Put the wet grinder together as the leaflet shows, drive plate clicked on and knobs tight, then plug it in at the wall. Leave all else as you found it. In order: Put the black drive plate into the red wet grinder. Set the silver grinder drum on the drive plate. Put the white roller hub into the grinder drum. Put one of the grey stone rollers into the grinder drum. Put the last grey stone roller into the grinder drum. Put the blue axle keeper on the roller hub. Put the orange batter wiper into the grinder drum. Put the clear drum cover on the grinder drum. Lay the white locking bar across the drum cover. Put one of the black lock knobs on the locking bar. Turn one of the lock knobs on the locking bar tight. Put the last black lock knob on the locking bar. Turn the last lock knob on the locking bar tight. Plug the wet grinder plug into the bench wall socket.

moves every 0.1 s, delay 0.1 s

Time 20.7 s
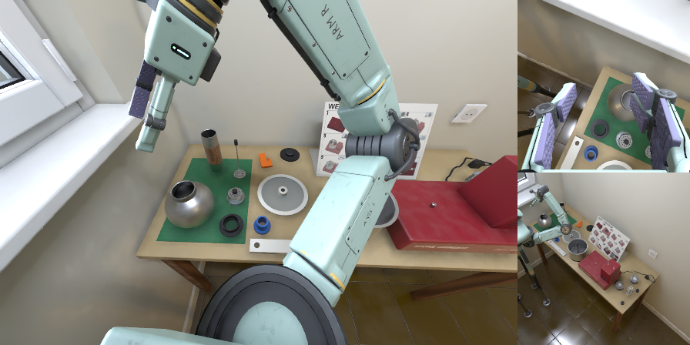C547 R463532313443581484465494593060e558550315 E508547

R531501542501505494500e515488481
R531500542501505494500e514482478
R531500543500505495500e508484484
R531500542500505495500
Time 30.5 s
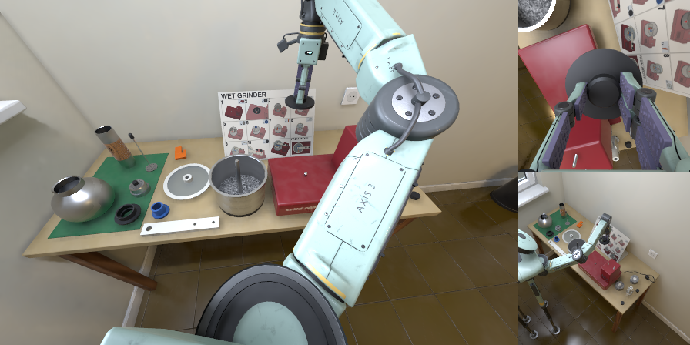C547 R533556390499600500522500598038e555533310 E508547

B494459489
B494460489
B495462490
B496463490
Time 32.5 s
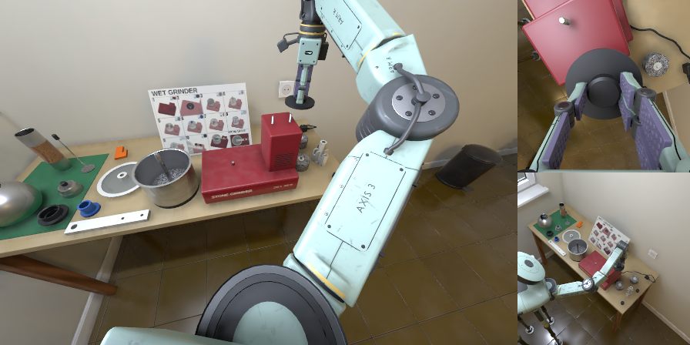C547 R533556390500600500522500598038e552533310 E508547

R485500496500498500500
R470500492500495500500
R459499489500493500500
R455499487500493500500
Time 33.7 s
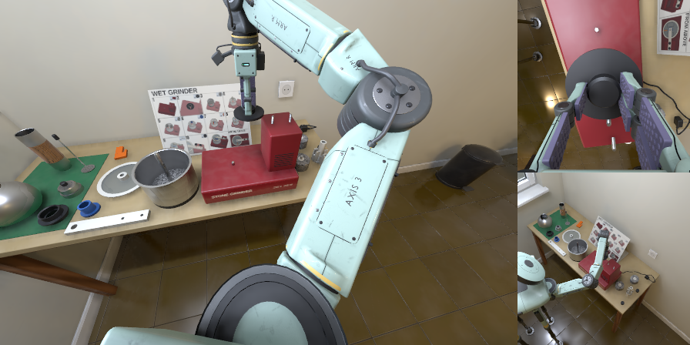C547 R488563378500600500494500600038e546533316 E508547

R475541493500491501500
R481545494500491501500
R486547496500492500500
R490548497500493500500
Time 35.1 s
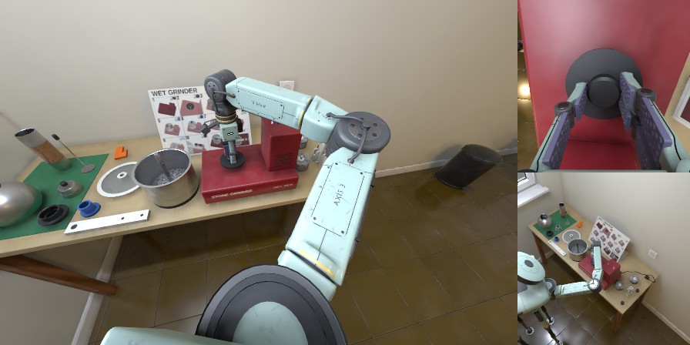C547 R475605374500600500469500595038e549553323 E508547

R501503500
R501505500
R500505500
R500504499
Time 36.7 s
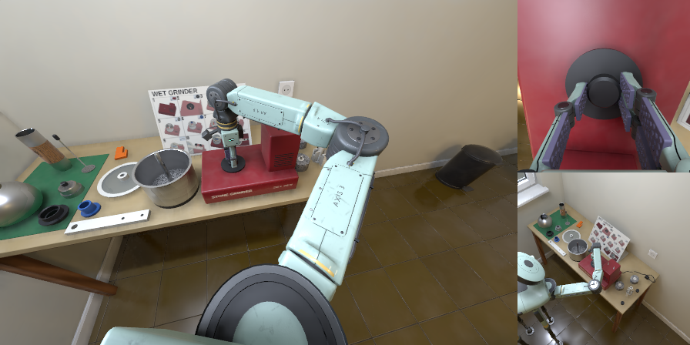C547 R475611374500600500469500595038e550555324 E508547

R500511500
R500512500
hold
R500501501
hold
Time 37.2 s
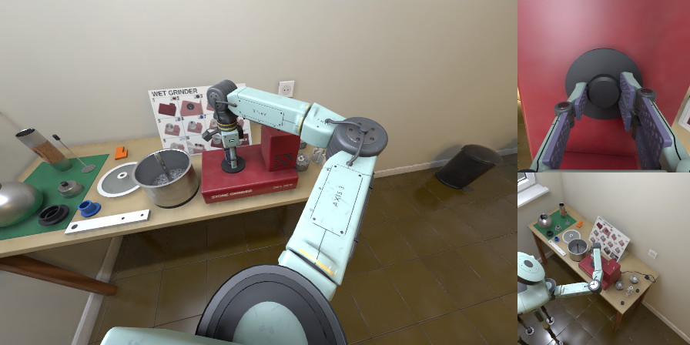C547 R475611374500600500469500595038e549556324 E508547

hold
hold
hold
hold
R500500500
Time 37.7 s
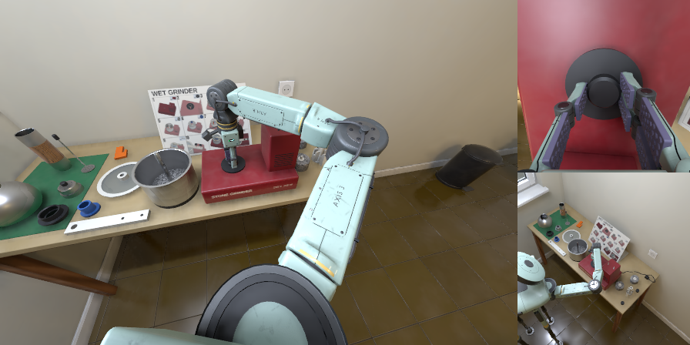C547 R475611374500600500469500595038e550555323 E508547

R500498500
hold
hold
R500500500
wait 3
R500500500500500500518
hold
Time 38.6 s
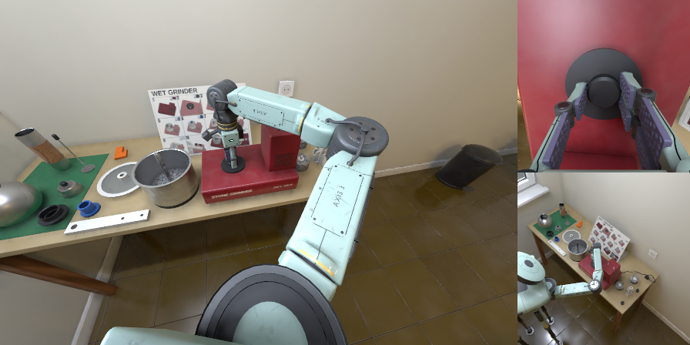C547 R475611374500600500469500595038e550555323 E508547

hold
hold
hold
hold
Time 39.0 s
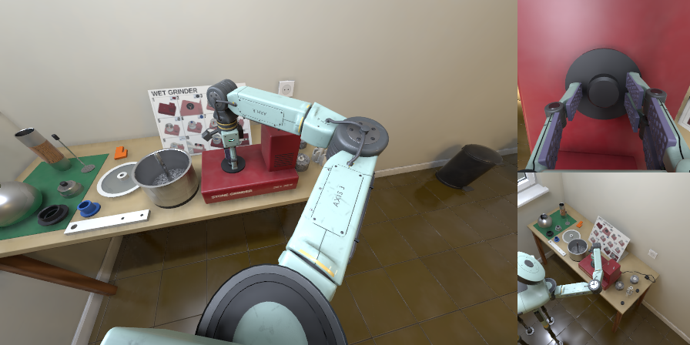C547 R475611374500600500469500595056e550555323 E508547

hold
hold
R499486499500500500490
R496473499500502502500
R486473496501506506500
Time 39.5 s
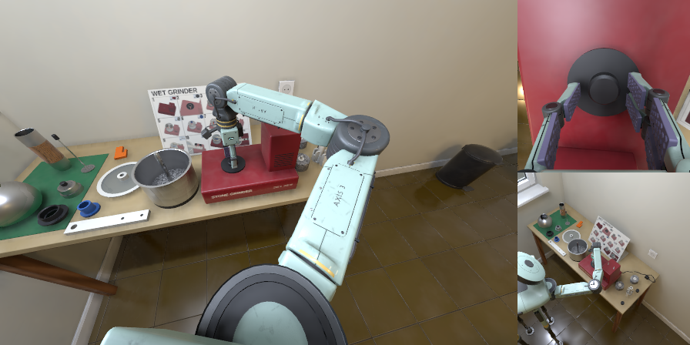C547 R474607374499600500469500595055e549554323 E508547

R477481493501511510500
R473487491501513512500
R472489491502513512500
R472489490502513513500
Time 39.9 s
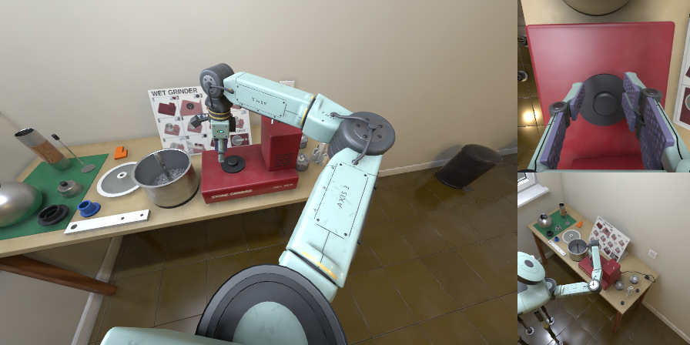C547 R465599371485599503486494599046e550552322 E508547

R472489490502513513500
R472488491502513513500
R472488491502513513500
R472488491502513513500
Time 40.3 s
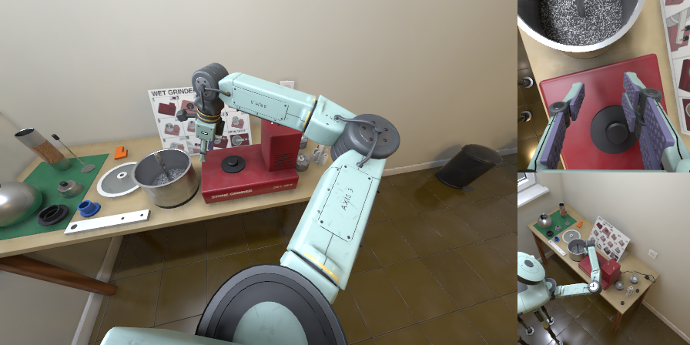C547 R452594367468594512507490599046e552553321 E508547

R473488491502513513500
R472488491502513513500
R473488492502513513500
R473489491502513513500
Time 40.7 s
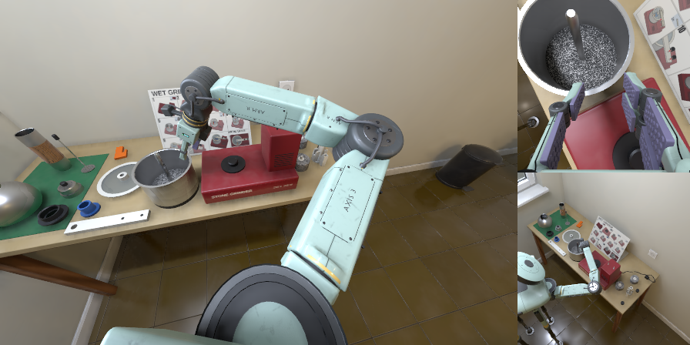C547 R438588362452585524532491594046e552552320 E508547

R473489491502513513500
R472488491502513513500
R473488492502513512500
R474489492502513512500
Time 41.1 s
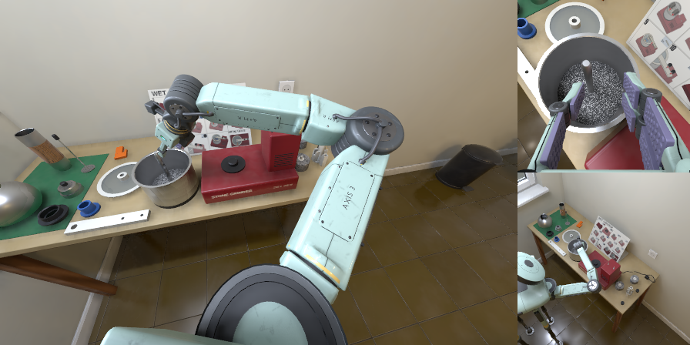C547 R426583359444574537551496586046e549547321 E508547

R477490492502511511500
R487494495501506507500
hold
hold
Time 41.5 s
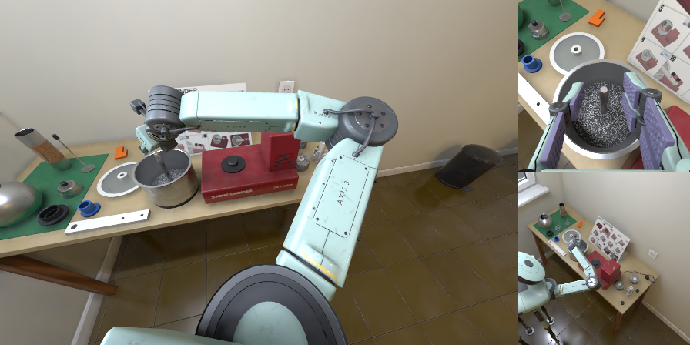C547 R420580356441567544560500580046e546545322 E508547

R496511503
R492523506
R491528507
R493526506
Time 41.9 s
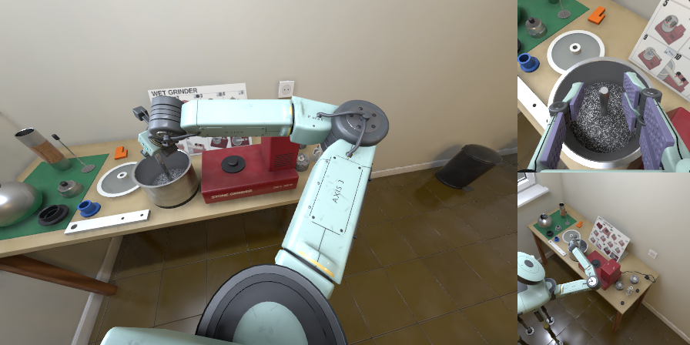C547 R418588359441567544560500580046e544548324 E508547

R493523505
R494520505
R495515504
R497511503
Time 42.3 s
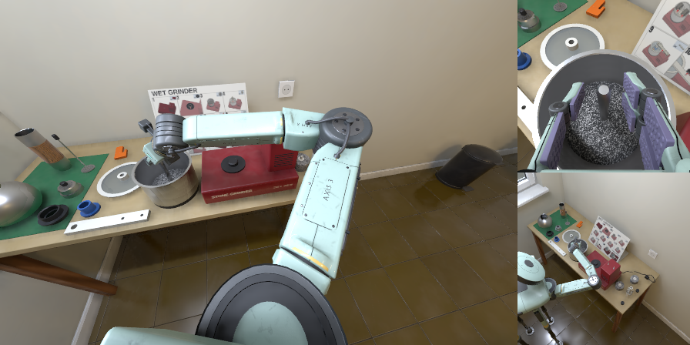C547 R415597361440567544560500580046e541553327 E508547

R499505501
hold
R500500500
R500500500500500500460
R500500500500500500460
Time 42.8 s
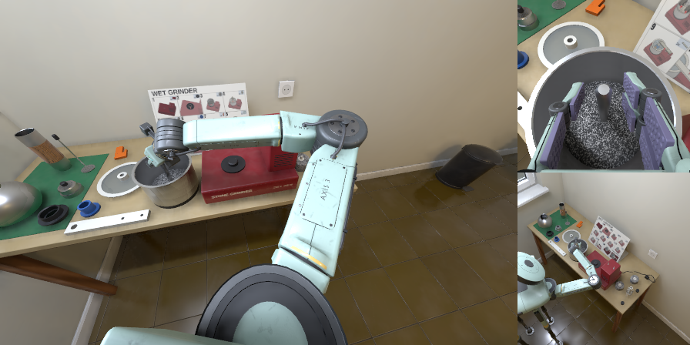C547 R414598361440567544560500580046e541554328 E508547

R500500500500500500460
R500500500500500500460
hold
hold
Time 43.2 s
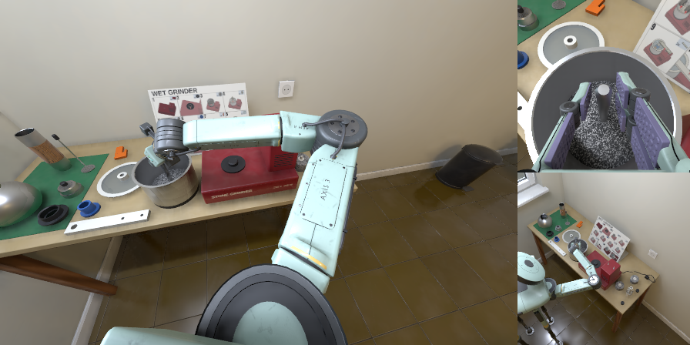C547 R414598361440567544560500580025e541554328 E508547

hold
hold
hold
hold
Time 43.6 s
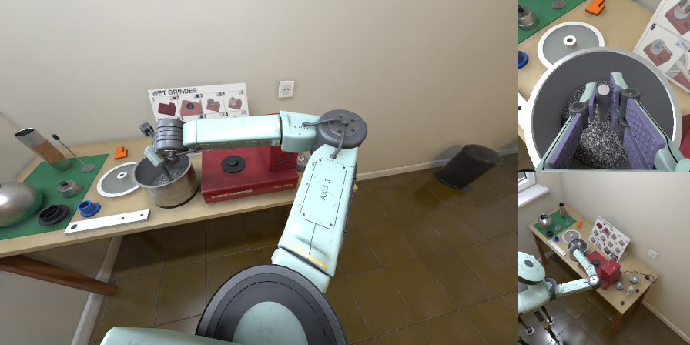C547 R414598361441567544560500580014e541554328 E508547

hold
hold
R500489500
R500477500
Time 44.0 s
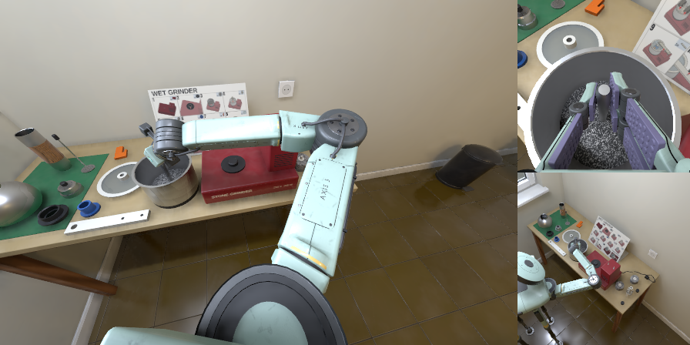C547 R414598361441567545560499580014e541553328 E508547

R500464500500502501500
R500457499502503501500
R502450498501505501500
R502446499501507502500e493490499
